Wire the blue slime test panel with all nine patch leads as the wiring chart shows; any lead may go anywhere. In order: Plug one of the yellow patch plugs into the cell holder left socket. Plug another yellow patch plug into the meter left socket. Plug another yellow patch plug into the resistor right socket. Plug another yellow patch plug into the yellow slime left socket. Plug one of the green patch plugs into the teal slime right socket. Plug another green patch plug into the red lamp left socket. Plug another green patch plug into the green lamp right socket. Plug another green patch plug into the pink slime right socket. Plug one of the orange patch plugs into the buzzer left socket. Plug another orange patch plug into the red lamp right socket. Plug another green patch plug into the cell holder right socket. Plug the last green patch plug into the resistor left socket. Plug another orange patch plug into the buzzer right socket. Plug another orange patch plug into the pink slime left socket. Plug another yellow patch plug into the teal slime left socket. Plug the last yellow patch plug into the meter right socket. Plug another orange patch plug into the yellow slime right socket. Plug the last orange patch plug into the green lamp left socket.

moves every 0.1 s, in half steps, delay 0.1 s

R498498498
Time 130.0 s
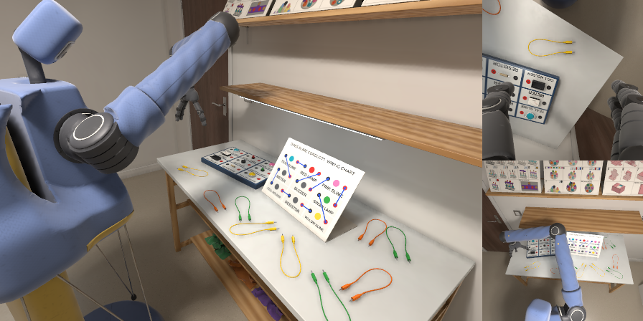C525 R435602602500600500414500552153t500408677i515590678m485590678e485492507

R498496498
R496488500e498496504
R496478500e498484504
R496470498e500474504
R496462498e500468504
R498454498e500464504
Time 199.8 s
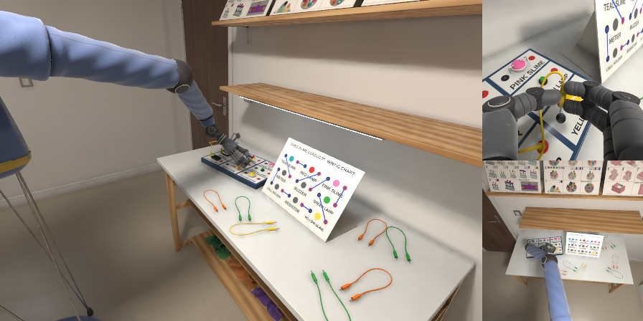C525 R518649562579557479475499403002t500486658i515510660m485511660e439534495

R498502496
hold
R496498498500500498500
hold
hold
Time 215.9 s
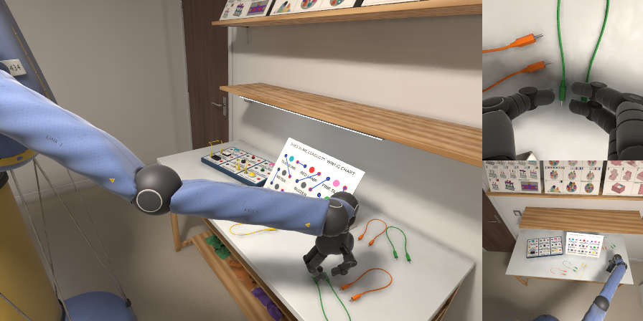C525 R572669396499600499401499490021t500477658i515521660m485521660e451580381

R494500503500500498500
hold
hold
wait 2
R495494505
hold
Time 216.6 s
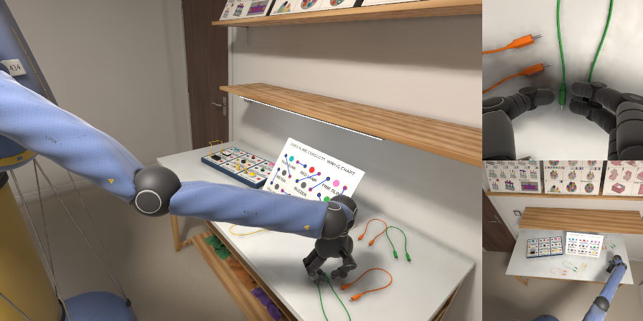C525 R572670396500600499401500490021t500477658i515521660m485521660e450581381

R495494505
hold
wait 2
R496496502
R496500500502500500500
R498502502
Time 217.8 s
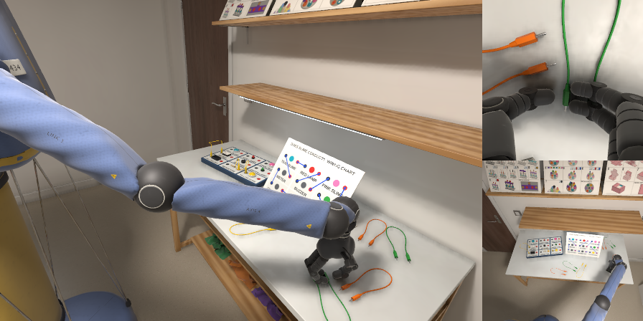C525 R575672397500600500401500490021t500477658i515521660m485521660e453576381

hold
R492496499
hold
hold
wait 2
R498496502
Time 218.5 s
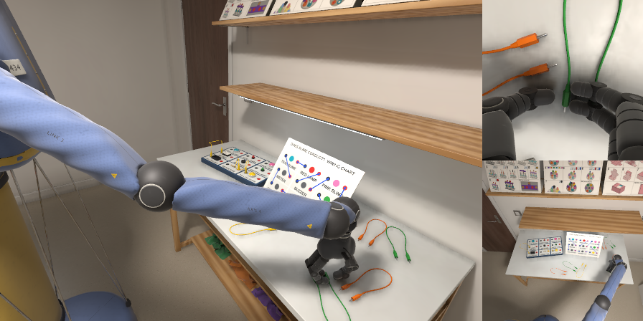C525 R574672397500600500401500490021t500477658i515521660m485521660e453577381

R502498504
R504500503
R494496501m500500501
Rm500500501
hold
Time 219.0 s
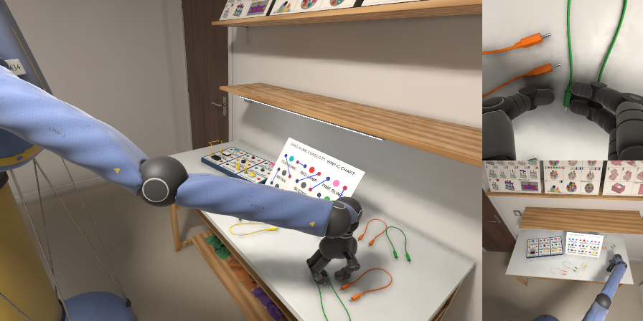C525 R575672396500600500401500490021t500477658i515521660m485521660e453576381

hold
hold
hold
R494496503t500504500i500496500m500496500
Rt500505500i500495500m500495500
Ri500495500m500495500
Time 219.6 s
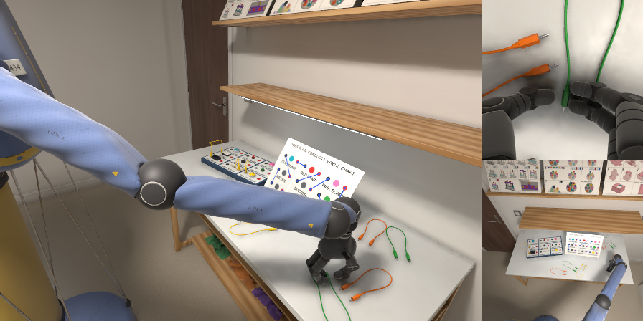C525 R575672396500600500401500490018t500479658i515519660m485519660e453576381

Rt500504500i500495500m500495500
Rt500503500i500495500m500495500
Rt500503500i500495500m500495500
Rt500503500i500495500m500495500
Rt500504500i500495500m500495500
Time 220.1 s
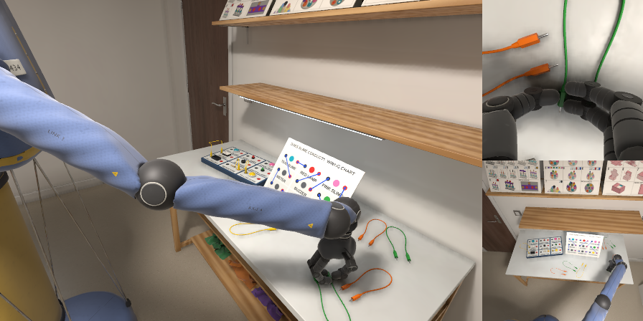C525 R575672397500600500401500490004t500485659i515511660m485511660e453576381

Rt500504500i500495500m500496500
R494496503t500501499i500499499m500499499
R494498503t500502497i500499498m500498498
Rt500504496i500498497m500496497
Rm500497498
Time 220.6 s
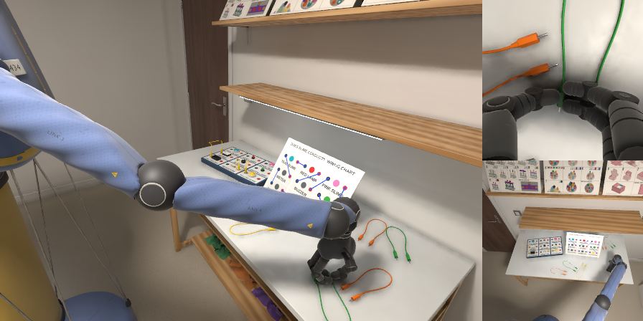C525 R575672397500600500401500490002t500485658i515509659m485510660e453576381

Rt500505498i500497499m500496498
R496496502
hold
hold
R494498501
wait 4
R496490500
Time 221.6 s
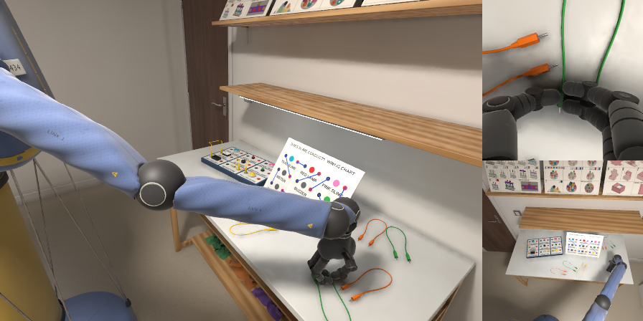C525 R575672397500600500401500490002t500485659i515509660m485510660e453576381

R496482502
R494466503502506498500
R490452501504516498500
R486436500507530495500
R482424500511542493500
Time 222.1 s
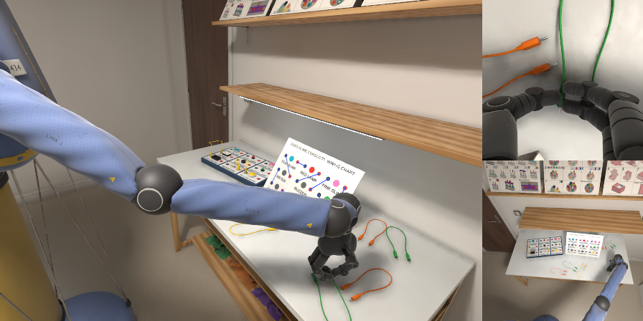C525 R574665396502600502400502498002t500485659i515509660m485510660e449583381

R480414498517556490500
R479410496521566489500e452558556
R479410496521574493500e458546568
R480410498522578495500
R484410500522580497500
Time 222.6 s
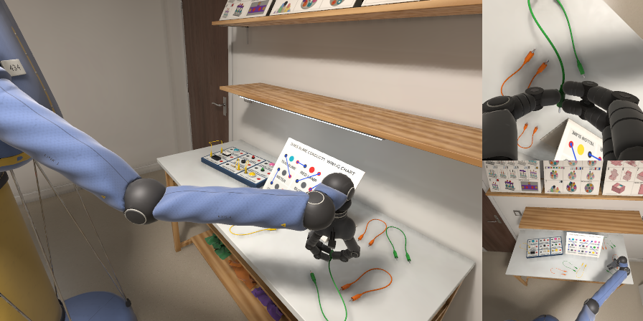C525 R570642395516598515416506554002t500485659i515509660m485510660e435598398

R486414500524578499500
R490414499524578501500
R492414501525578503500
R492414503527578505500
R490416503529578505500
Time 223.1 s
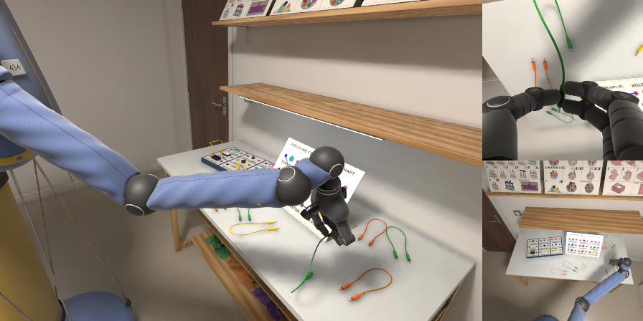C525 R567620394529593521473487595002t500485659i515509660m485510660e431601411

R492416501529576505500
R492416503531574504500
R492416501535574506500
R490416501537572506500
R490416501537572506500
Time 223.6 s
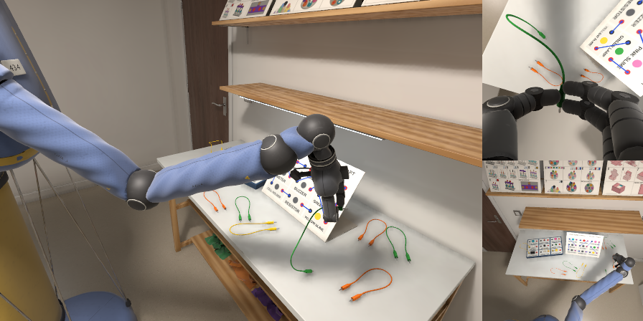C525 R566598394541588524541459581002t500485659i515509660m485510660e430600416

R492416503539570507500
R492416501541568507500
R492416501543568509500
R490418501545566509500
R490416501547566508500
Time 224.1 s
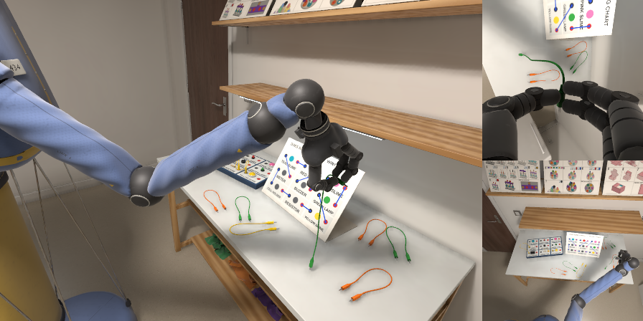C525 R565578394551582527578443527002t500485659i515509660m485510660e431599416

R490416501548564510500
R492416501550562510500
R492416501552562510500
R490418503554560512500
R490420503554556512500
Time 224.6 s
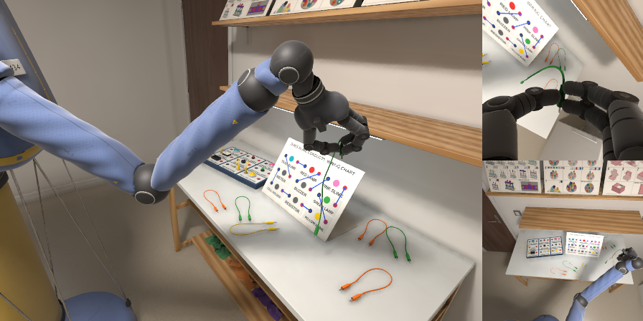C525 R563554394562573530574459447002t500485659i515509660m485510660e437594412

R492422501552552510500
R492432501545544509500
R494446501537534508500
R494460501527524505500
R494472503517516504500
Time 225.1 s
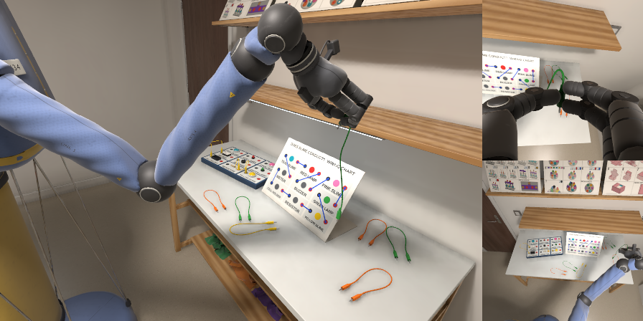C525 R562537394569565532546495412002t500485659i515509660m485510660e442590409

R496486502508506501500
hold
R497496504500500500500
hold
R496496500
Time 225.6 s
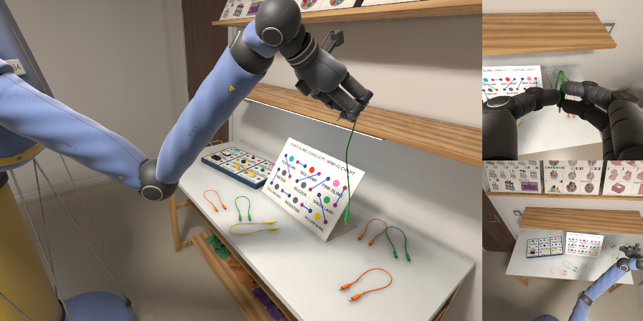C525 R562535394569564532542500409002t500485659i515509660m485510660e442589408

hold
hold
hold
R497498504
hold
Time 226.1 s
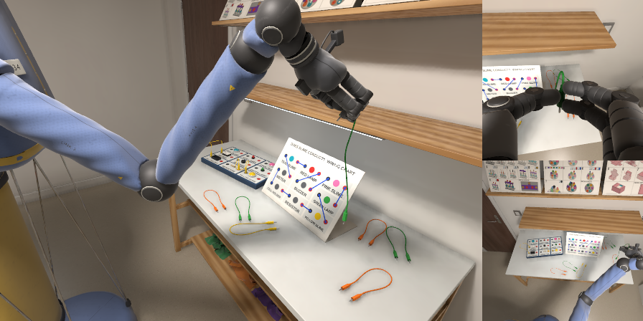C525 R562535394569565532542500409002t500485659i515509660m485510660e442589408

hold
hold
hold
Rt500505497i500498499 B499502505
B499505513
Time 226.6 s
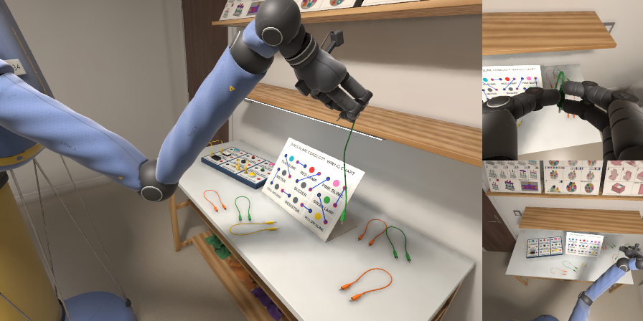C525 R562535395569565532542500409002t500485659i515509660m485510660e442589409

B498509523
B496512532
B495516541
B494519549
B493522556
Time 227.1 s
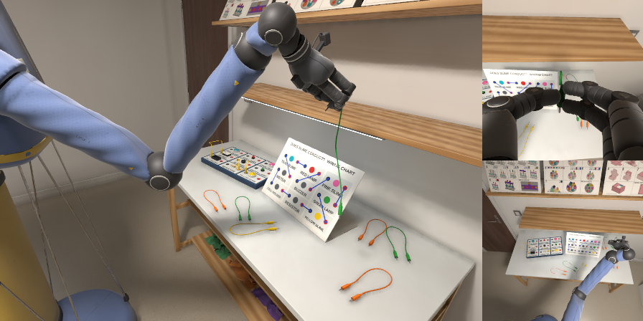C525 R563535425566565539551500414002t500485659i515509660m485510660e442589427

B492524563
B491527570
B491529575
B490530578
B489531581
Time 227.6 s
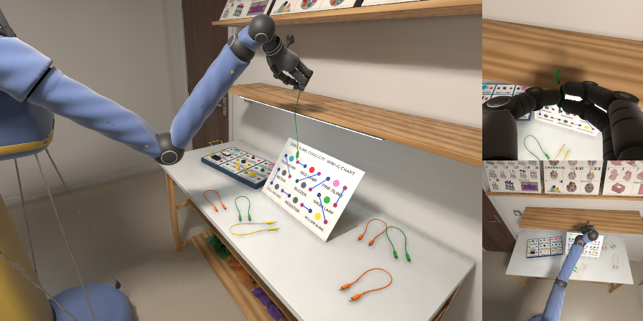C525 R549535507553565555572500430002t500485659i515509660m485510660e430589482

B489531582
B489531582
B489531582
B490531580
B490529577
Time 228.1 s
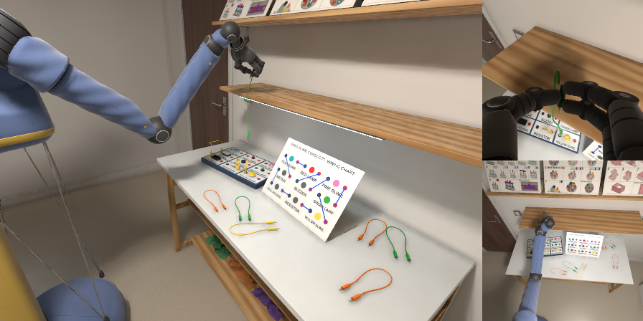C525 R512535583536565567588500453002t500485659i515509660m485510660e408589522

B491527572
B492526567
B492524560
B493521553
B495517545
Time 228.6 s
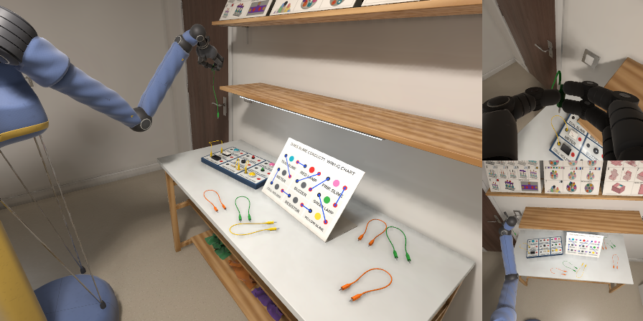C525 R455535649516565574598500479002t500485659i515509660m485510660e369589563

B496514537
B496511528
B498507518
B499503508
hold
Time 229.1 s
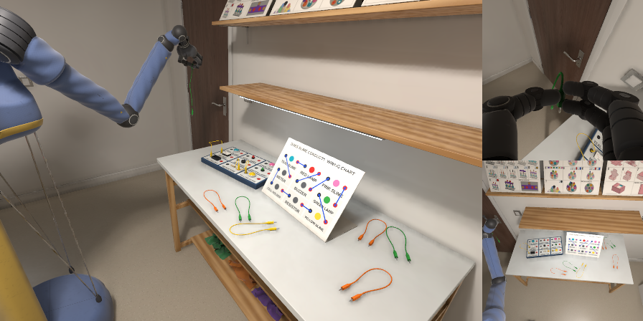C525 R428535669508565576599500489002t500485659i515509660m485510660e355589573

hold
hold
hold
hold
hold
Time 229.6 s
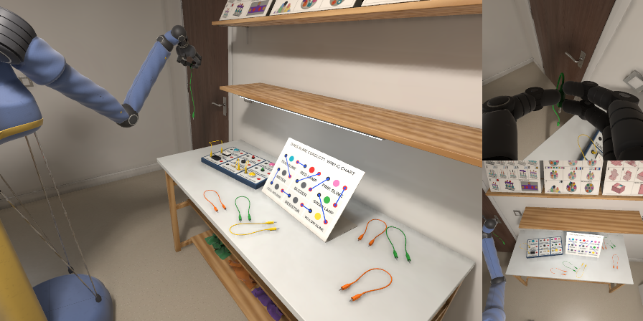C525 R428535669508565576599500490002t500485659i515509660m485510660e355589573

hold
hold
hold
hold
hold
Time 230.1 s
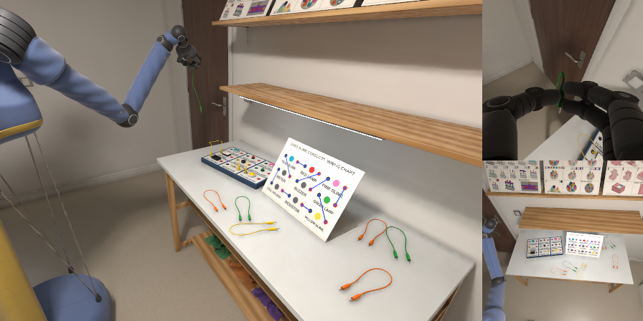C525 R428535669508565576599500490002t500485659i515509660m485510660e355589573

hold
hold
hold
hold
hold
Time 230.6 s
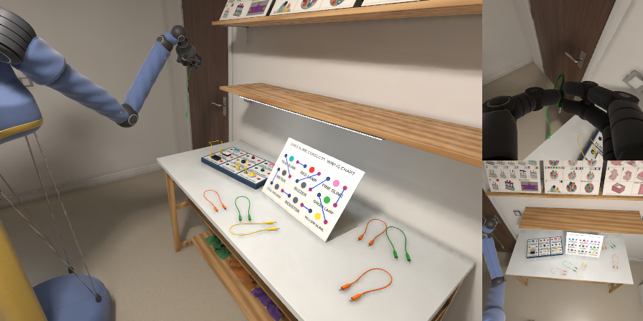C525 R428535669508565576599500490002t500485659i515509660m485510660e355589573

hold
hold
hold
hold
hold
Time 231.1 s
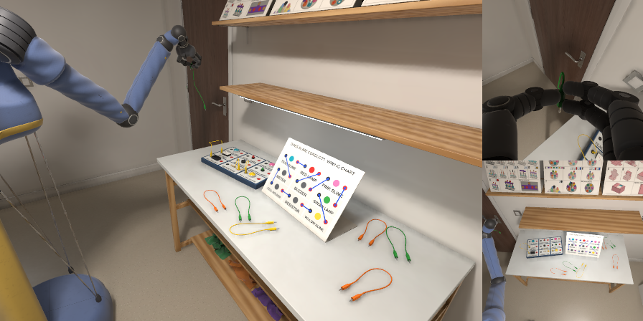C525 R428535669508565576599500490002t500485659i515509660m485510660e355589573

hold
hold
hold
hold
hold
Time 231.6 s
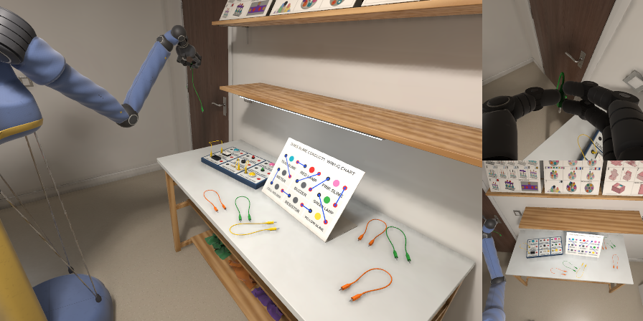C525 R428535669508565576599500490002t500485659i515509660m485510660e355589573

hold
hold
hold
hold
hold
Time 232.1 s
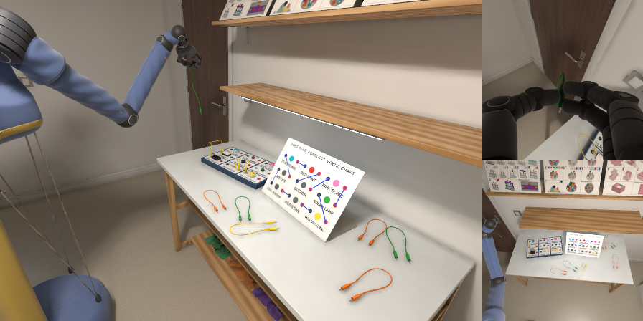C525 R428535669508565576599500490002t500485659i515509660m485510660e355589573

hold
R498496496500504500500
R499494494498508500500
R503494492496510500500
R505492487496514500500
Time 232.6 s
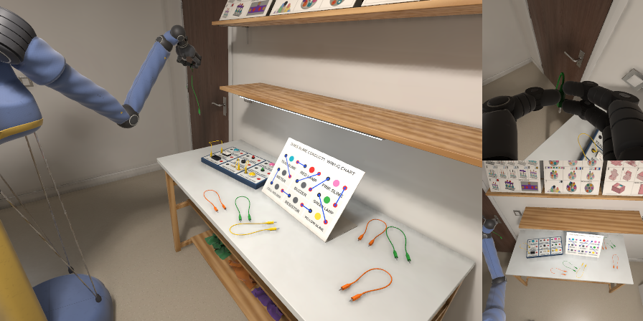C525 R429535669511565575599500486002t500485659i515509660m485510660e360591570

R504492481496520500500
R503490477496524500500
R503488471498526502500
R502488469498528502500
R502488468498530500500
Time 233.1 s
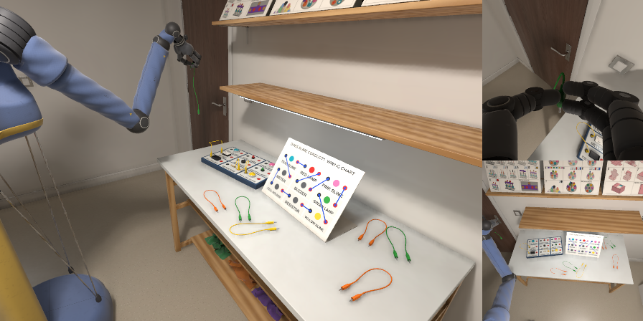C525 R431534663525568568594500465002t500485659i515509660m485510660e380593555

R502490468500532498500
R502500468502530498500
R502516469504528500500
R500540470504526500500
R498560470504524498500
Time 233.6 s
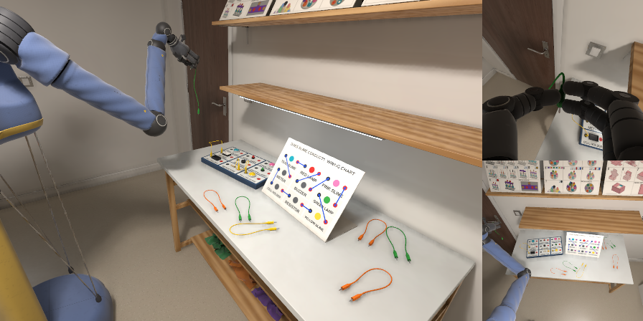C525 R433535655544568559581499441002t500486659i515509660m485510660e402589539

R497584474504520498500
R497602476504516498500
R496616480504512500500
R496620486502508500500
R499622492
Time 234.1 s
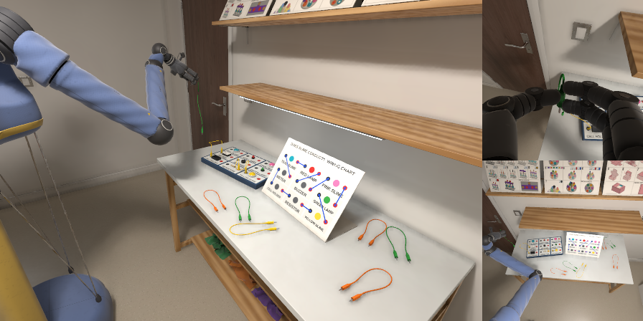C525 R434563649556565552568500427002t500486659i515509660m485510660e411595513

R507622495
R517620494
R529614492502502498500
R547606488e363590484
R567598486502504496500e366574494
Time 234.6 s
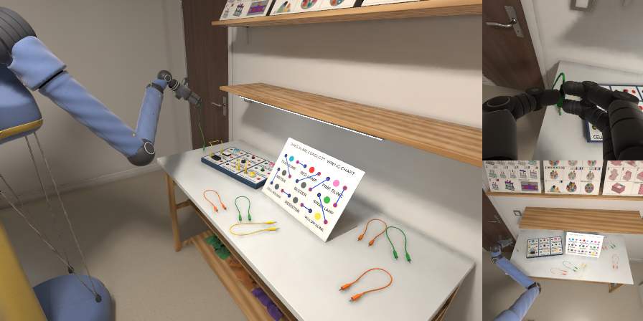C525 R439596647556565552568500426002t500486659i515509660m485510660e382619506

R586590482503504496500e380554506
R597580482503506494500e403536514
R607570481505508493500e438518518
R614562480505508493500
R620558480505508491500
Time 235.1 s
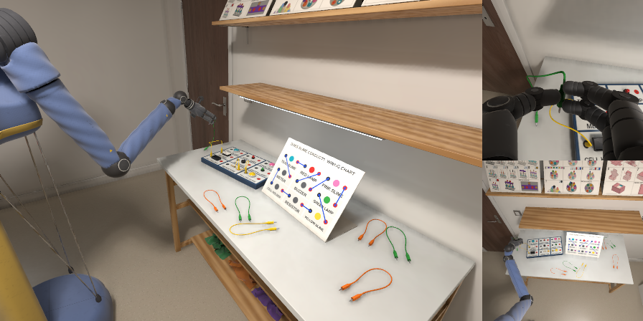C525 R462617644559563550565500424002t500486659i515509660m485510660e362627509

R618558480505508491500e508492515
R616558480507508491500e522488512
R612558479507508493500e528486513
R600558480505506493500
R586556482503504496500
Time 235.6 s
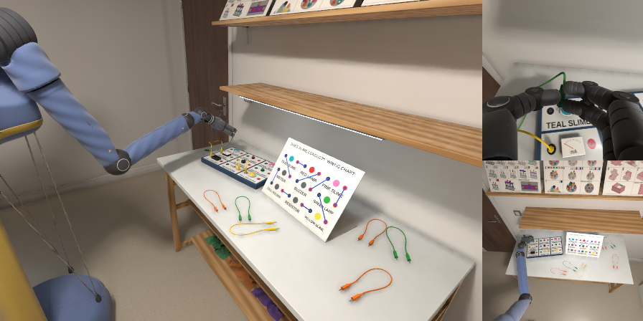C525 R494634639566557548559500419002t500486659i515509660m485510660e364626512

R565550486
R547542488502502498500
R529528490
R515514494
R505504495
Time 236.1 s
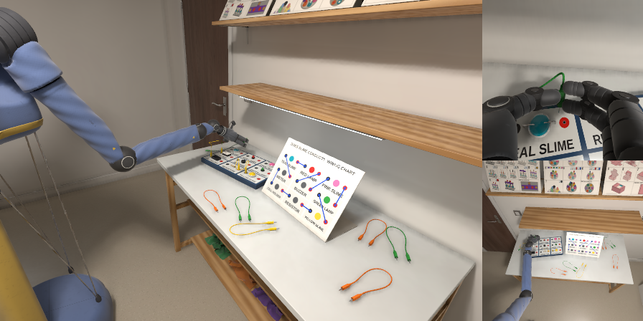C525 R511649635569555548557500418002t500486659i515509660m485510660e369623515

hold
hold
hold
hold
hold
R498494502
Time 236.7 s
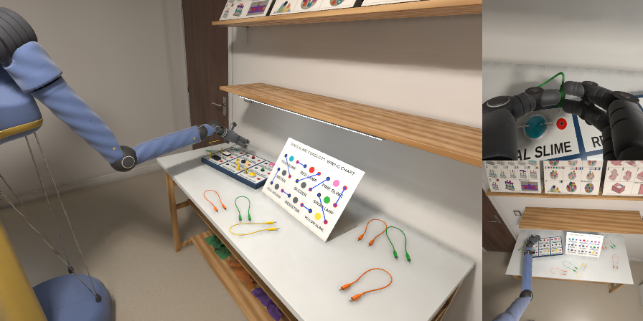C525 R511650635569555548557500418002t500486659i515509660m485510660e370623515

hold
hold
hold
R497510494e509498495
R499522490
